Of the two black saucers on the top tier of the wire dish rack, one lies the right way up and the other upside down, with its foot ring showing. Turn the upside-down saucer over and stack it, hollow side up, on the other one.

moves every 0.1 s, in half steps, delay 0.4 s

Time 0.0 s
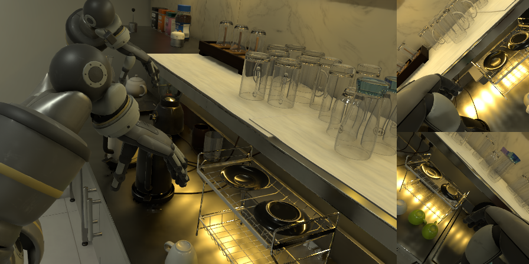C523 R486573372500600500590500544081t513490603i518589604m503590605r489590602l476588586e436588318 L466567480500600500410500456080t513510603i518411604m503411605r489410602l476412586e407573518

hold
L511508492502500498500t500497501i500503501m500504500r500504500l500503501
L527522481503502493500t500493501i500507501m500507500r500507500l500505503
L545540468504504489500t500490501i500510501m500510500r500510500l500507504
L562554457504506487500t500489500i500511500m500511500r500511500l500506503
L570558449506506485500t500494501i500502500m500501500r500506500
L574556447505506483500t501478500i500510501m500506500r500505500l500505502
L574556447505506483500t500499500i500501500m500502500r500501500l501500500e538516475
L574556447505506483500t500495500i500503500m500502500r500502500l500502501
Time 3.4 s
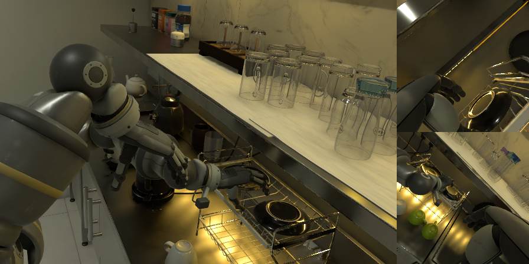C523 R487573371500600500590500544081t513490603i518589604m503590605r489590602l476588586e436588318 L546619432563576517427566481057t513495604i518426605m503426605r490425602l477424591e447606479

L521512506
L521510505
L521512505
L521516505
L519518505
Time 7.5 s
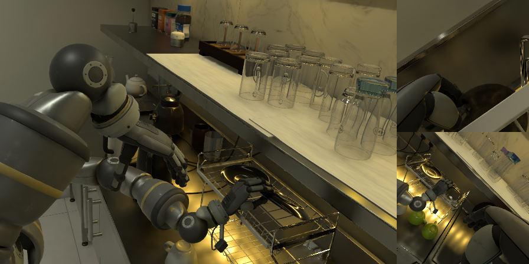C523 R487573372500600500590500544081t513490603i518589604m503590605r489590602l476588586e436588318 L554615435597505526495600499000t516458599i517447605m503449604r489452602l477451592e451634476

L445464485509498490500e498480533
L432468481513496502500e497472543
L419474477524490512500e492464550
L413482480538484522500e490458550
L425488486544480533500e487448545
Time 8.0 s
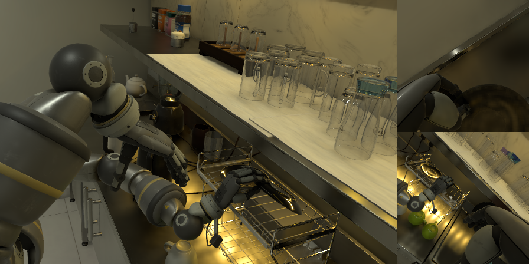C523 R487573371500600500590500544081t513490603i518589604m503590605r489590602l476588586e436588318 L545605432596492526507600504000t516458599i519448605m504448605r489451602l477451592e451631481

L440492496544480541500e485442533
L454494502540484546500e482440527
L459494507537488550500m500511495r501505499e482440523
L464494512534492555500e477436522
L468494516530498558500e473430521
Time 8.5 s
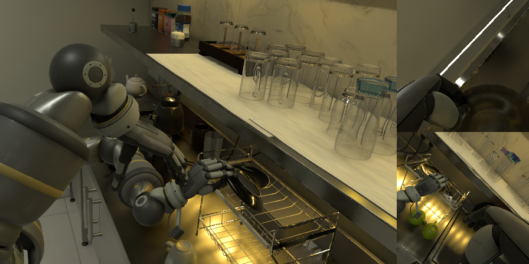C523 R487573372500600500590500544081t513490603i518589604m503590605r489590602l476588586e436588318 L525602428592505539481592534000t516458599i519448606m504448605r489450602l477451592e448619493

L470494517528504558500e469434521
L473496521528510558500e470446523
L480496524530516556500t500475482i498526487r501503499
L486498527531522551500
L493500530532526547500
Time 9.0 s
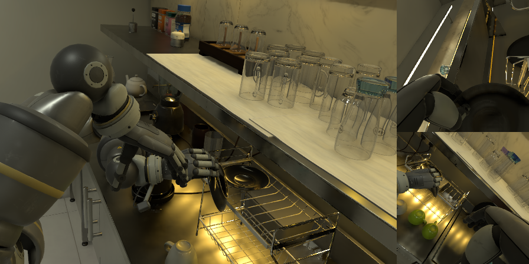C523 R486573371500600500590500544081t513490603i518589604m503590605r489590602l476588586e436588318 L514601432578539549437552558000t516458599i519448606m504448605r489451603l477451592e441601499

L493502532536530545500
L495504531541534538500
L499506531544534533500
L501508528548536530500
L500508524549536526500m500511494r500501500
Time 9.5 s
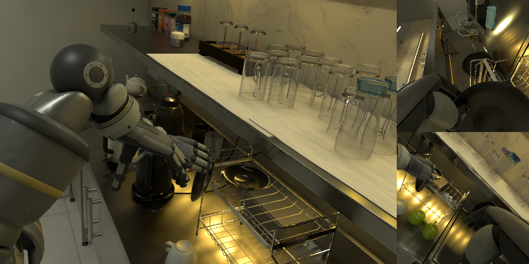C523 R487573371500600500590500544081t513490603i518589604m503590605r489590602l476588586e436588318 L511602440567557548441501581000t515458599i517447605m504448605r490451603l477451592e434593505

L502508522550536522500
L504508522552536521500
L506510521552534520500r500499500e502484475
L507510519552534518500
L510510521553536515500
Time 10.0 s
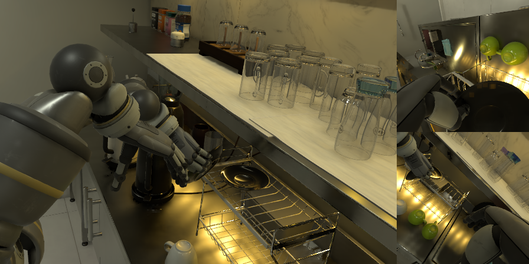C523 R487573372500600500590500544081t513490603i518589604m503590605r489590602l476588586e436588318 L511604447568554550471457586000t515458599i517447605m504449605r490452603l477451592e434591505

L512512520553536515500t500476483r500506497
L514512522553534515500
L516512522553534515500
L515510518547532512500
L513508514539526512500t500475482i500527486r500502500
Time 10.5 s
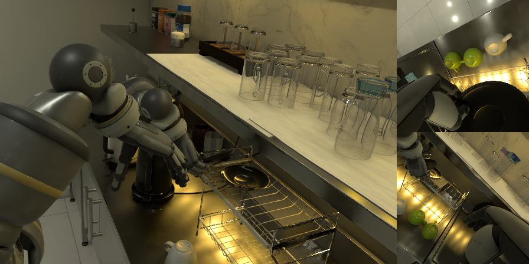C523 R486573372500600500590500544081t513490603i518589604m503590605r489590602l476588586e436588318 L513606452576542549506419559000t515458599i516447605m503449605r490451603l477451592e435589498

L510506510530518509500e499492484
L507504507519512505500r500501500
L503502504511506502500r500498500
hold
L500500500
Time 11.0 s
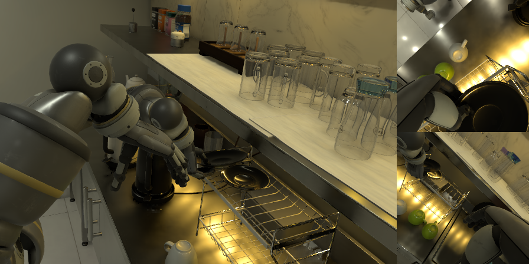C523 R487573371500600500590500544081t513490603i518589604m503590605r489590602l476588586e436588318 L518609457584533543528406517000t515458599i517447605m503449604r489454602l477451592e436589493

Lm501509495r501506497
L502498502
L511502506r501505498
L524506512r500502499
L538510518498500500500
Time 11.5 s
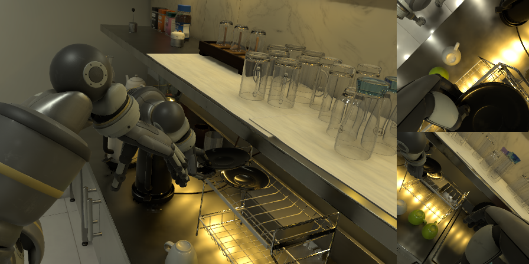C523 R487573371500600500590500544081t513490603i518589604m503590605r489590602l476588586e436588318 L518609457584533543530406514000t515458599i517447605m504449604r490453602l477451592e436588493

L544512521
L546514522
L544516521500500502500
L540518518
L533518515
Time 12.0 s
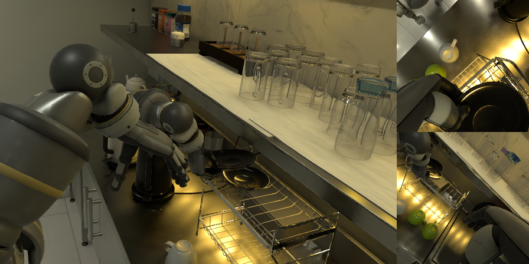C523 R487573372500600500590500544081t513490603i518589604m503590605r489590602l476588586e436588318 L525611461584534542530406515000t515458599i517447605m504449604r489453601l477451592e439592491

L525514514
L518514509r501502500
L511510504
L504506501t499480487i499521490m500508496r500501500
Lt499493497i500508498m500503499
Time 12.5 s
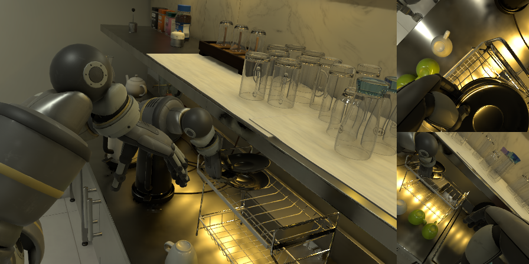C523 R487573372500600500590500544081t513490603i518589604m503590605r489590602l476588586e436588318 L535616466584535542531406516000t515458599i517447605m504449604r489453601l477451592e443597486

L500498500t499500500i499500500m500499500r499500499
L500496500t499499499i496498500r500501499l500499500
L500494500t500498498r500500499l500498500
L500494500t500499499i499500500m500499500r500499500
L498494500t500502500i499498500m500497500r500496500l500496500
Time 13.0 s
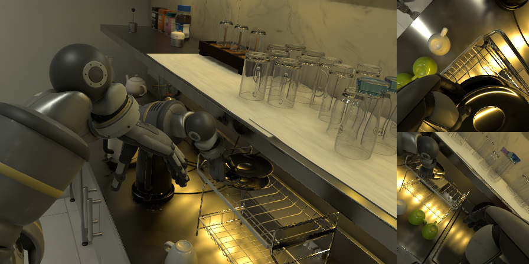C523 R486573372500600500590500544081t513490603i518589604m503590605r489590602l476588586e436588318 L537618467584535542531406515002t515462601i519446606m504447605r489452602l477451592e443598485

L493494497t499511502i499494500m500493500r500491500l500492500
L489496494t498519503i499493499m499490500r500490500l500492500
L483500493498500502500t498516503i499494499m499491500r500492500l500492500e492488512
L480502491
L480502491498500502500i500500499m499500500
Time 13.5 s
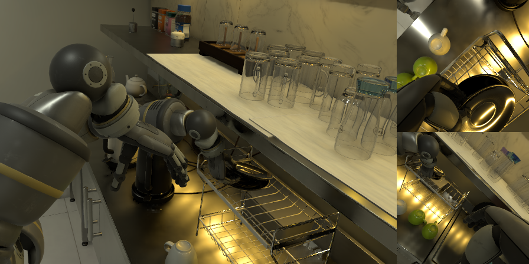C523 R487573372500600500590500544081t513490603i518589604m503590605r489590602l476588586e436588318 L536616466584534542531406515013t515467602i517440606m504441605r489446602l477445592e443598485

L482506491499502504500m500503500
L489506494i501502499
L493504497498500502500t500501501i501503500
L502502500m500502500
L509500505i500502501m500502500
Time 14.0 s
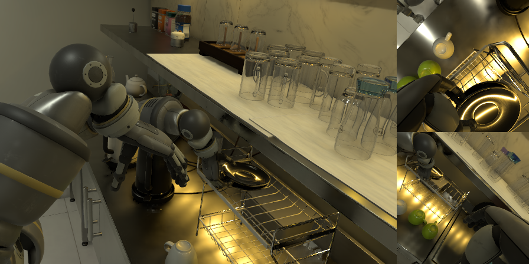C523 R487573371500600500590500544081t513490603i518589604m503590605r489590602l476588586e436588318 L531617464583537541533407516032t513480604i517435605m503436605r489440602l477439592e442596488

L513500506i500502501
L514500508
L505500503i500502500
L496500499498500502500
L489502494497500505500
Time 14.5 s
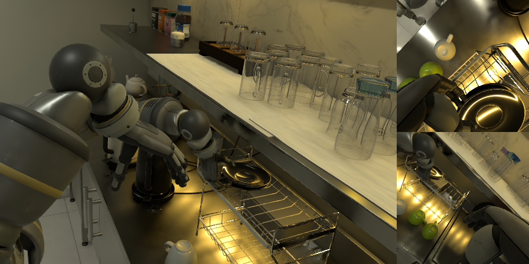C523 R487573372500600500590500544081t513490603i518589604m503590605r489590602l476588586e436588318 L533618464583538541534408517031t513481605i518438606m503438605r489440602l477439592e442596488

L485502493497500507500
L477504496497500509500
L472502501495500509500i500501500m500501500
L474500502497500507500m500502500
L480500501497500507500
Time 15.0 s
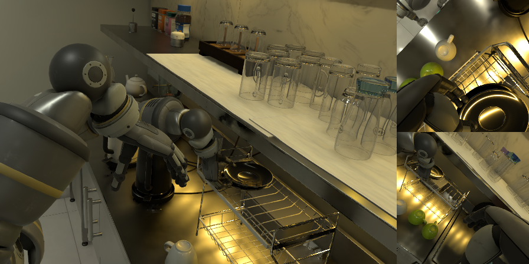C523 R487573371500600500590500544081t513490603i518589604m503590605r489590602l476588586e436588318 L530618463581542540538409519030t513481605i518439605m503439605r489440602l477439592e442597488

L490500500
hold
hold
hold
L491496495t500503500i500497500m500497500r501497500l500497500
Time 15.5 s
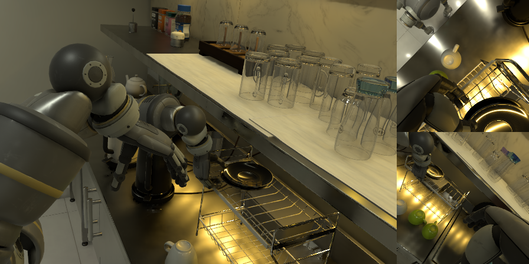C523 R487573372500600500590500544081t513490603i518589604m503590605r489590602l476588586e436588318 L525619464579547539542412521028t513481605i518440605m503441605r489440602l477439592e441596492

L483492493502500498500m500496500r501496500l500496500
L471486487501500496500i500497500
L462482482501500496500e482476515
L454474478503500493500
L447468475505500491500
L452470478505500491500
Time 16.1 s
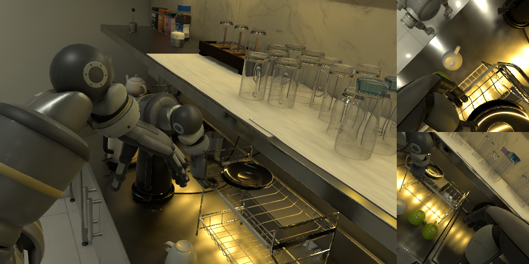C523 R487573371500600500590500544081t513490603i518589604m503590605r489590602l476588586e436588318 L522617462580546539541411520034t513484605i518437605m503437605r490436602l477435592e440595493

L460474482505500491500
L471480487503498493500
L480484489501498496500
L489490494502500498500
hold
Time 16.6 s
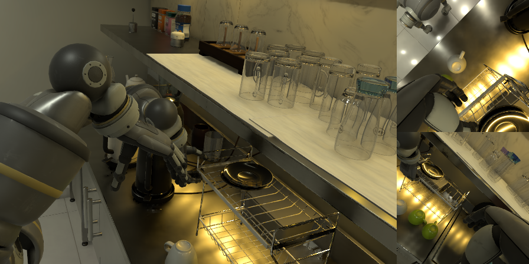C523 R487573372500600500590500544081t513490603i518589604m503590605r489590602l476588586e436588318 L509609456583537541533407516035t513484605i518437605m503437605r490436602l477435592e434587497

hold
hold
hold
hold
hold
